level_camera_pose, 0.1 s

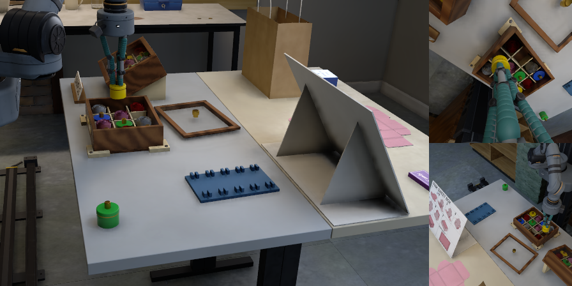R -255 501 1471, 0 100 1, 97 0 26, 11. Base. Camera 1435, 2 42 91, 100 -5 0
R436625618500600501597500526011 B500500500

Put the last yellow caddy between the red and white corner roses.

R436626618500600500597500526000
